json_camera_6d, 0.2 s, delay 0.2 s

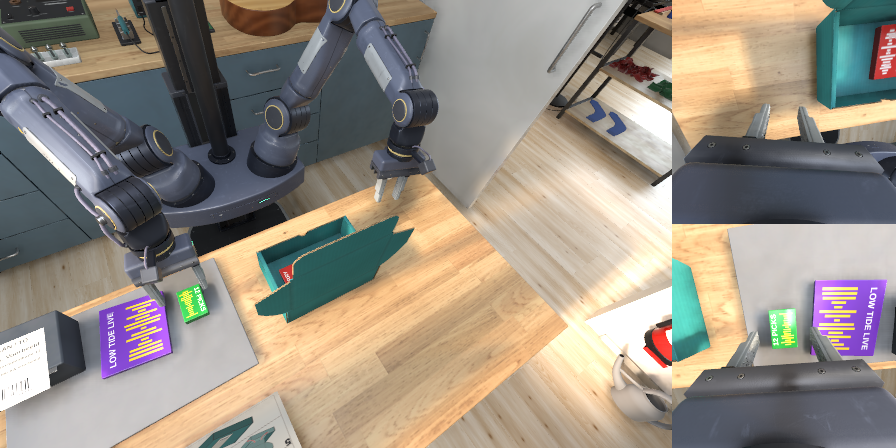R -315 136 633, 4 75 66, -87 35 -35, 73. L 127 -72 767, -12 70 71, -93 16 -32, 40. Base. Camera 714, 10 -56 -82
{"right": {"position": [-0.315, 0.136, 0.633], "rotation": [0.490, 0.564, -0.665, -0.871, 0.349, -0.345], "gripper": 0.073}, "left": {"position": [0.127, -0.072, 0.767], "rotation": [0.335, 0.701, -0.630, -0.934, 0.159, -0.321], "gripper": 0.040}, "base": [0.000, 0.000, 0.000]}

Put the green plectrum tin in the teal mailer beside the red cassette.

{"right": {"position": [-0.316, 0.143, 0.644], "rotation": [0.489, 0.563, -0.666, -0.871, 0.348, -0.346], "gripper": 0.073}, "left": {"position": [0.127, -0.072, 0.767], "rotation": [0.335, 0.701, -0.630, -0.934, 0.159, -0.321], "gripper": 0.040}, "base": [0.000, 0.000, 0.000]}
